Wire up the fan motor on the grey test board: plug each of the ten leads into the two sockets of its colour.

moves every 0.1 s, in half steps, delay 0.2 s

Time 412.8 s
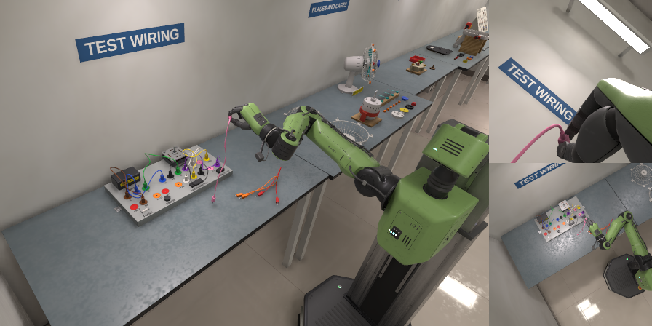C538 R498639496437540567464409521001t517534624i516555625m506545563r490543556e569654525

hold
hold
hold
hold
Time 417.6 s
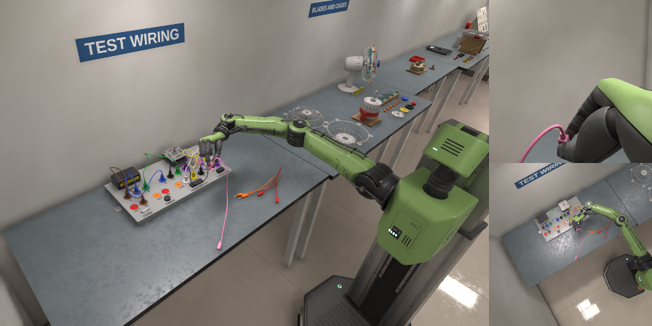C538 R482688493501563423430445454001t517534624i516555625m506545563r490543556e565668523

R489530604511546466500t503527488
R487534604510550469500
R487542602509552473500
R491556593507550473500
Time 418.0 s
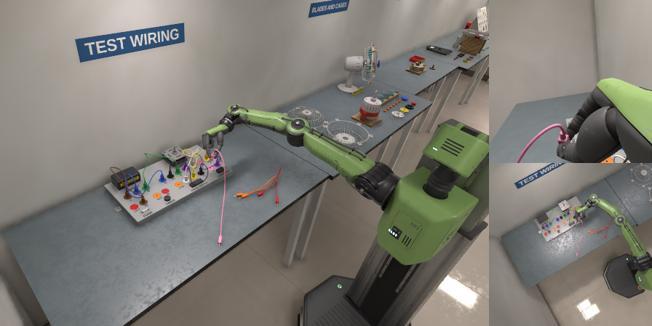C538 R481695516499567426407472476001t517535624i516555626m506545563r490543556e564666523

R494570583506548475500
R495576561507538479500
R499574537507528481500
R500560518504518484500
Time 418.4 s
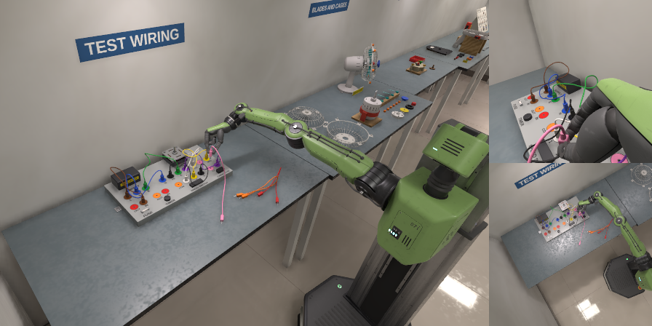C538 R479707537487572432401492511000t516535624i516555626m506545563r490543556e564670523

R500544508504512491500
R500522502
R498506500
Rt502526489
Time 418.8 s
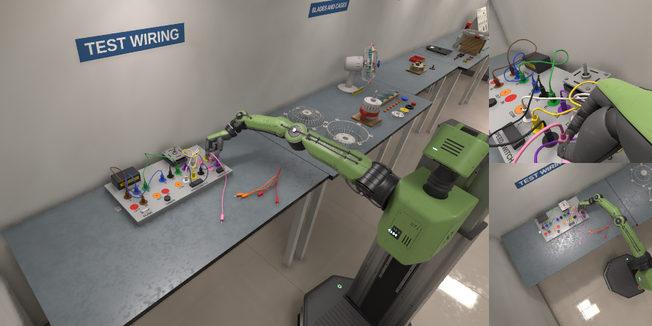C538 R478720542485576437404503526000t517535624i516555626m506545563r490543556e566673524

R500498500500500500500
R500500500
R500508502500502500500
R500516502500504500500
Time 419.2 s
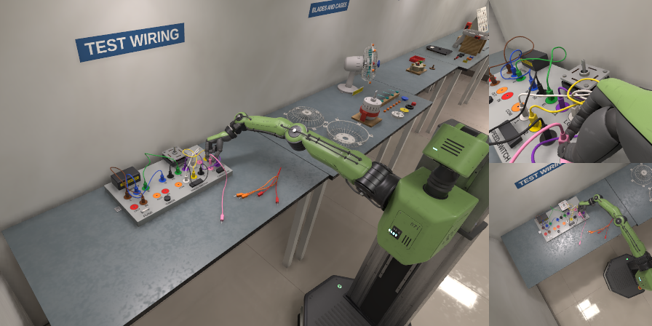C538 R478721543485576437404503527000t516535624i516555626m506545563r490543556e566673524

R500516502500504500500
R500510502
R500508500500502500500t502527489i505472486
R500508498
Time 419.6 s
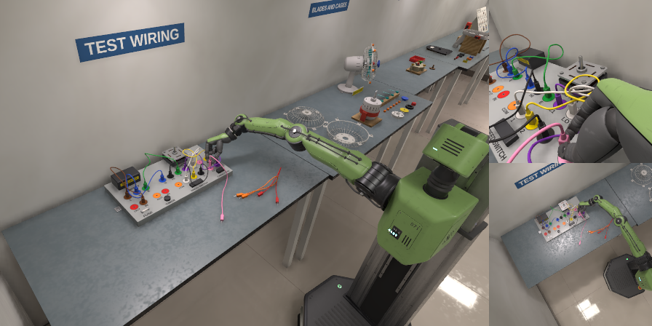C538 R478724543483576438404503529000t516535624i516555626m506545563r490543556e566674524

R502508500
R502508500
R500510500
R500510500
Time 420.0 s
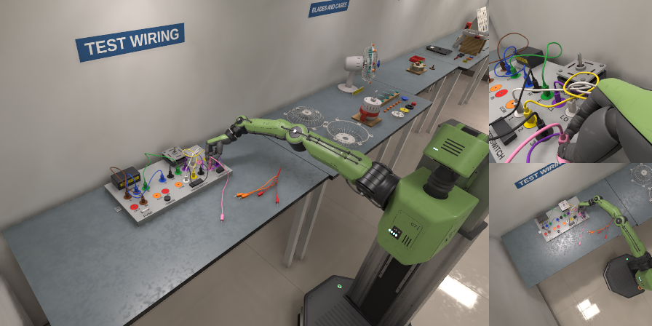C538 R478725543483576438405503530000t516535624i517555626m506545563r490543556e567674525

hold
hold
R500508500
hold
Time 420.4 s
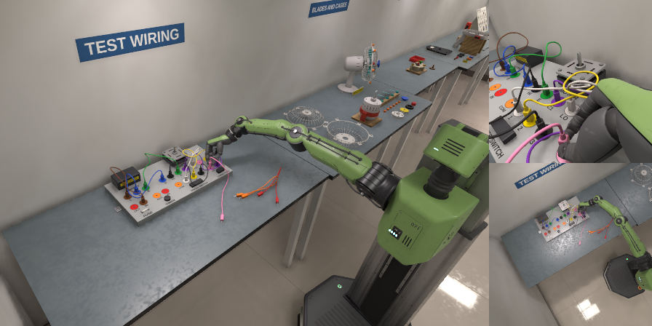C538 R478726543482576438405503530000t516535624i517555626m506545563r490543556e567674525

R500512498500500500500
R500516498
hold
hold
R500510500
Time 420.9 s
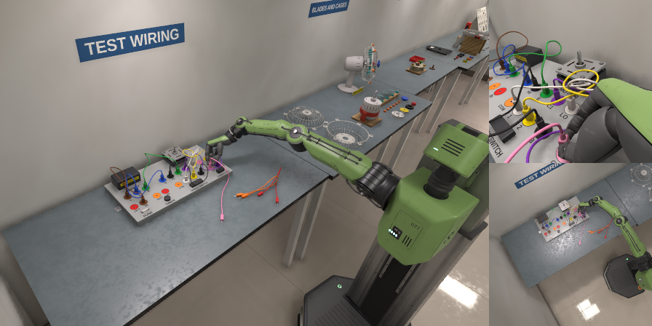C538 R478727543482577438405502530000t516535624i517555626m506545563r490543556e567675525

hold
hold
hold
R500512498
R502516499
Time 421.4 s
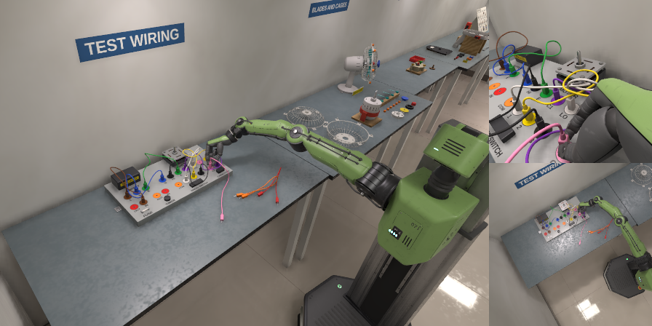C538 R478727543482577438405502531000t516535624i517555626m506545563r490543556e567675525

R502520499
R500522498500500500500
R500524498
R500526498
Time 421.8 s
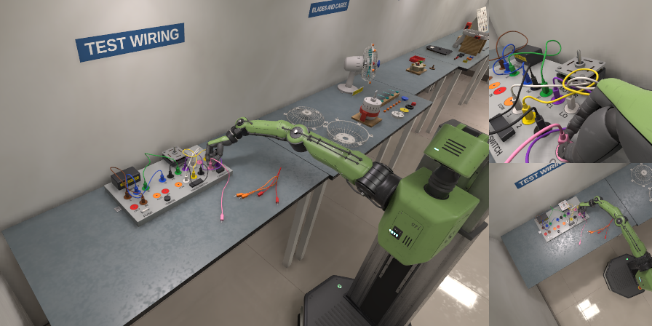C538 R479727543482577438405502531000t516535624i517555626m506545563r490543556e567675525

R501524496
R503520497
R504520499
R502520500
R500520500499502498500
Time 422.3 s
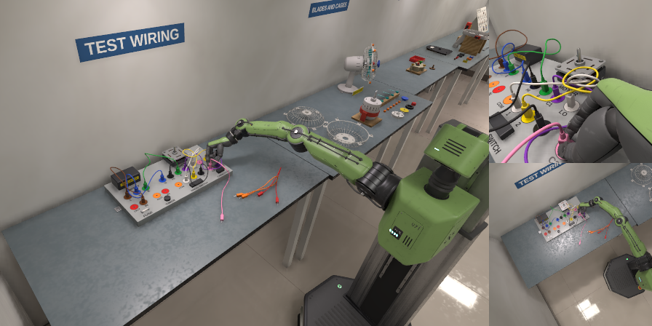C538 R479728543481577439405502531000t516535624i517556626m506545563r490543556e567675525

hold
hold
R500512502t502526489
R498502501500498500500t501518493i503480491m500500502r500499502
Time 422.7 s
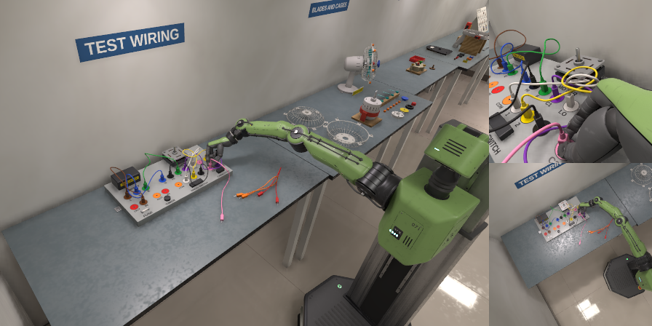C538 R479728543481577439405502532000t516535624i517555626m506545563r490543556e567675525

R498502501t500503498i500498497m500497505r500497506
Rt499493500i499511500m500499509r500498506
R500502502t500493500i499514500r500499506
R500498502t499492501i499514501m500500505r500499506
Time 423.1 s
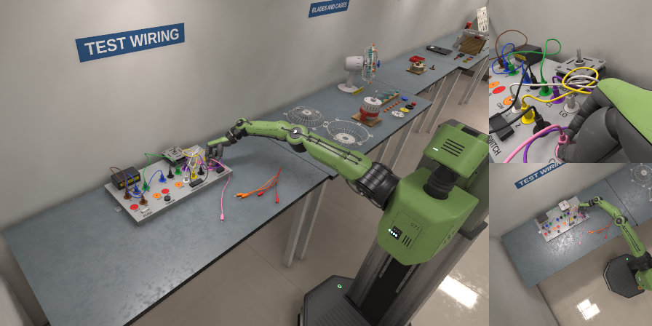C538 R478728543482577438405502531002t516533624i516555625m506543567r490541559e567675525

R503490503499500498500i499505500m500500502
R506482510t499495500m500500502
R505466522500502502500t499497500
R499450529500504506500i500499500
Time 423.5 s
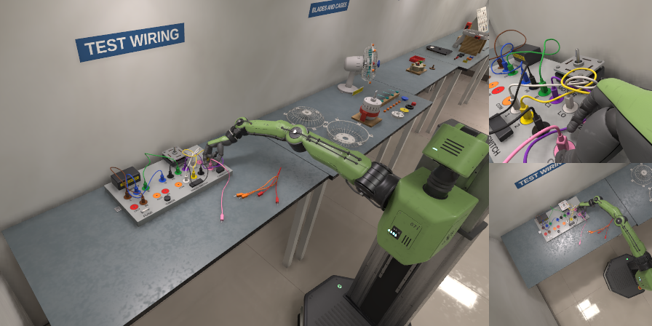C538 R479727544483577438405503531016t515525625i515569625m506543573r490540566e567675525

R483436518500504516500t499500500
R470432503498502524500t499502500
R474450496498500518500t500503500
R487474495498500510500
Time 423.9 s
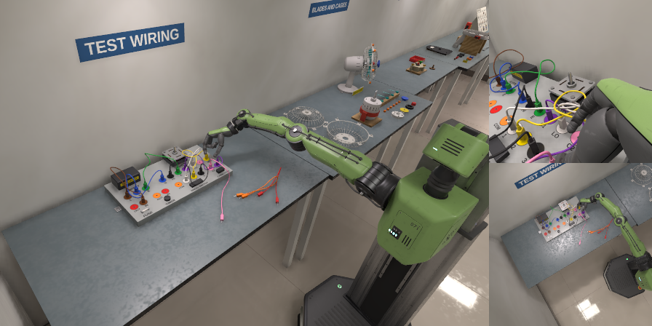C538 R476715548474575439406495533017t514523624i515568625m506543574r490540566e566673524

R493488496499500506500
R493488494499498506500
R493466471494490507500
R491442444492478508500
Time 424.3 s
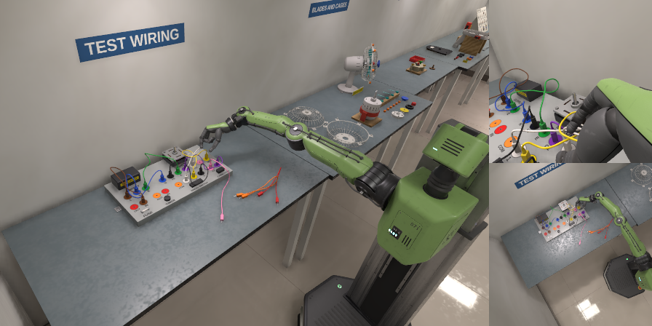C538 R473709547469572438406488533015t515526624i515568625m506543574r490540566e566672524

R496440417488468507500
R505452398484460504500
R509466387485458502500
R513480382486458499500
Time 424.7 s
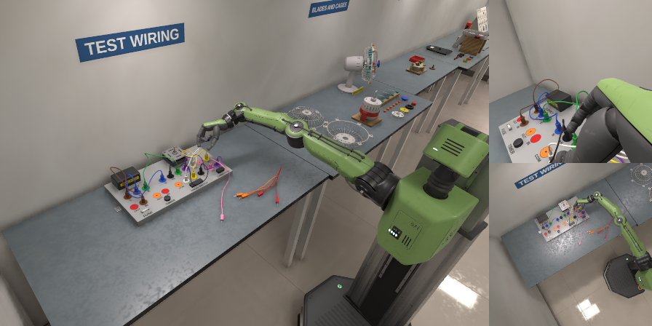C538 R472698533478565427402485516015t515526624i515568625m506543574r490540566e564669523

R515488380488460499500
R518492379490462500500
R518492377492466500500
R516492376495470503500
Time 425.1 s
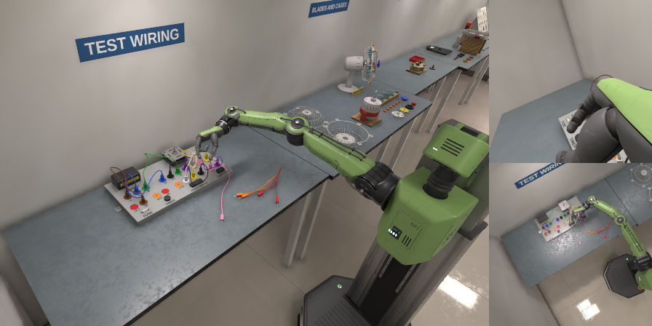C538 R476694507502558418402485487015t515526624i515568625m506543574r490540566e564665522

R516492378497474503500
R518492379499478504500
R518492385500482506500
R520492396502488507500
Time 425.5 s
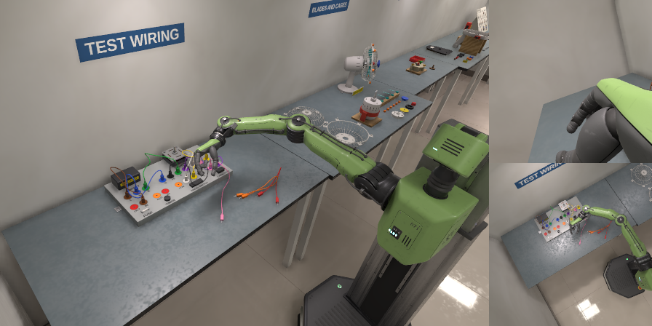C538 R480692479520555419408483466015t515526624i515568625m506543574r490540566e563662521

R517494414502492507500
R514496435501496504500
R509498465501498502500
R503500488
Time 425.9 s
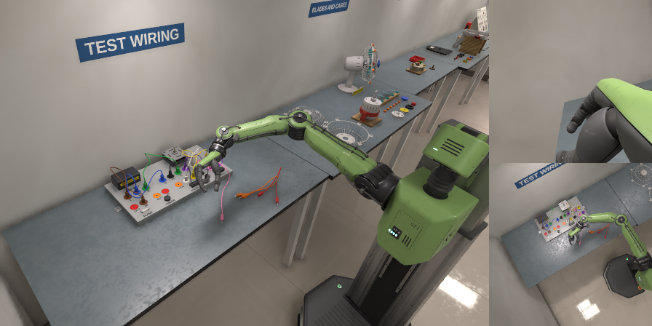C538 R484690458525558422412480457015t515526624i515568625m506543574r490540566e563657520

hold
hold
B500500499
B502500489
B504500471
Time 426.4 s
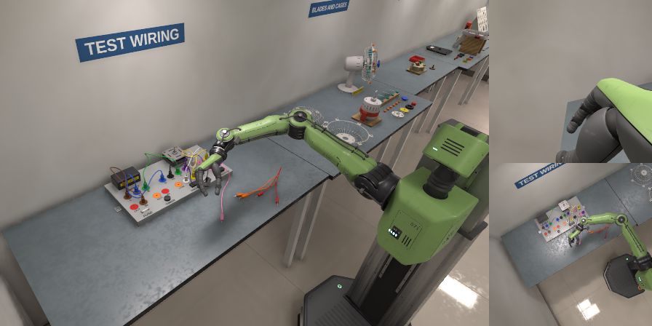C538 R485690455525558423413479456015t515526624i515568625m506543574r490540566e563656520

R499500504 B506500455
B507500449
B506500454
B504500468
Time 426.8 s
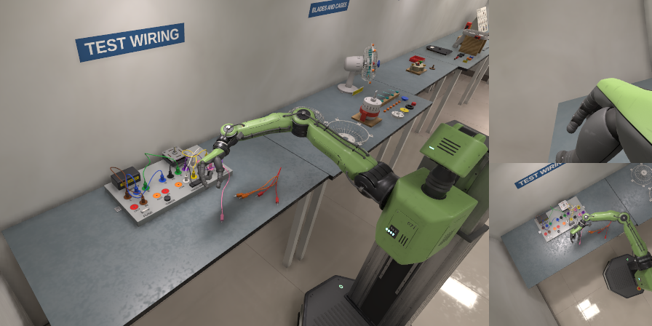C538 R486690468519558421409479463015t515526624i515568625m506543574r490540566e568656526

B502500487
R501500496
hold
hold
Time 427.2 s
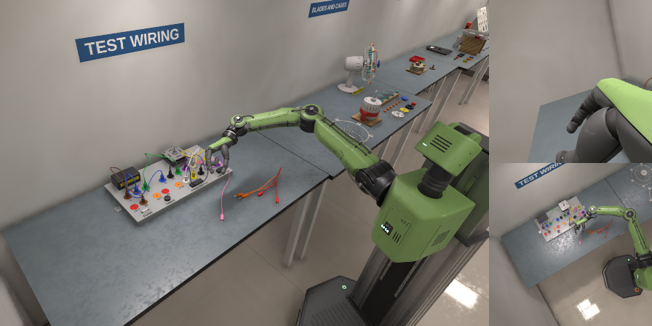C538 R489690485511558419406479472015t515526624i515568625m506543574r490540566e576657534

hold
hold
R505518503499500496500
R511540507498500491500
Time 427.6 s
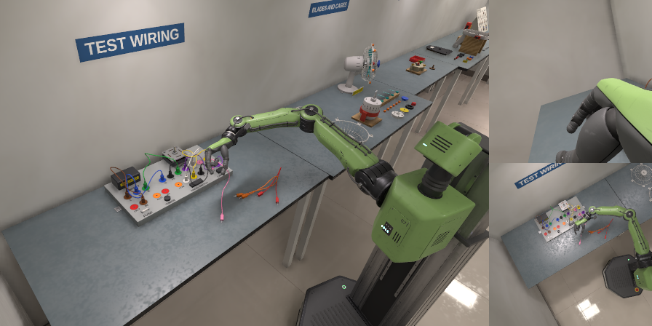C538 R488690484511558419406479472015t515526624i515568625m506543574r490540566e576657534

R512564509499502487500
R513578507503504486500
R519588505509502488500
R526588502513498489500
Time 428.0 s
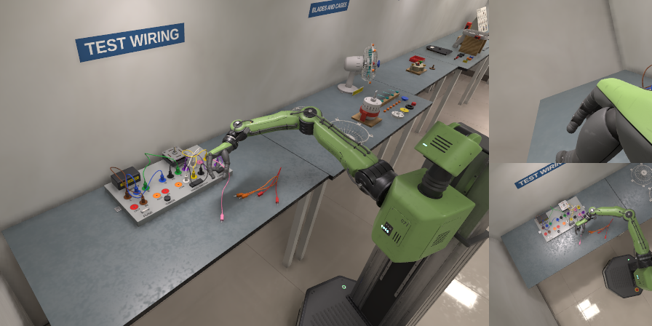C538 R490698485514557419405485473015t515526624i515568625m506543574r490540566e576660534

R521580507511502488500
R509566513507510489500
R500548508502516492500
R492528500500516494500
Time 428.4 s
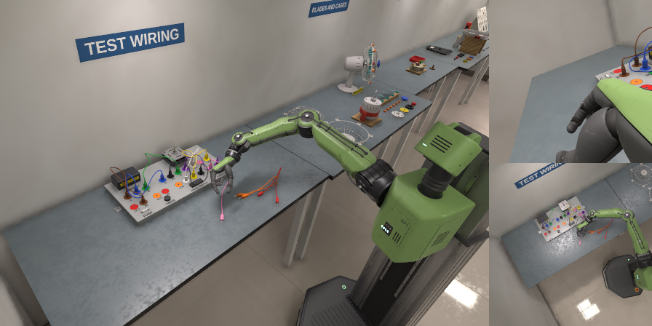C538 R495717486519561423404495473015t515526624i515568625m506543574r490540566e576664535

R492512498499510498500
R496504499500504500500
hold
hold
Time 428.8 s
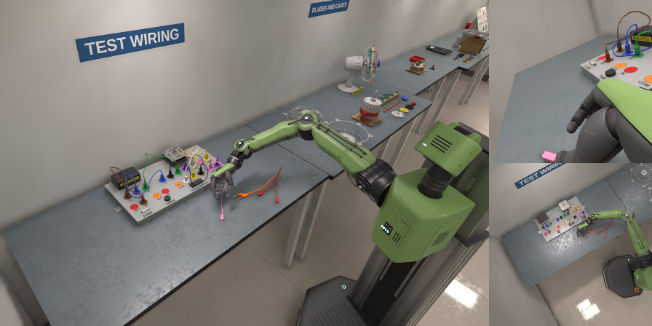C538 R494725487513560421401500483015t515526624i515568625m506543574r490540566e577667535

hold
hold
hold
R500498498
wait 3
R502508482504500499500
R503518464509502498500
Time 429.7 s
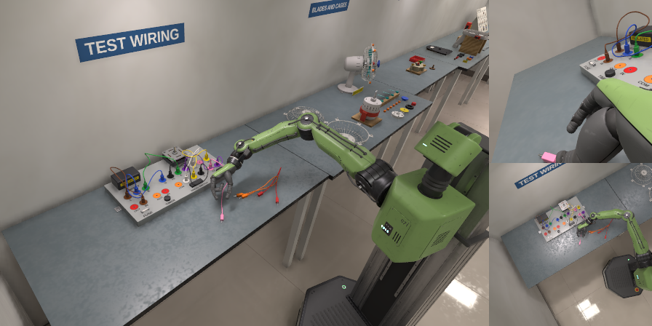C538 R494725487513560421401500484015t515526624i515568625m506543574r490540566e577667535

R505528454513504499500
R506534450516508502500
R504534460516510502500
R504530474514512503500
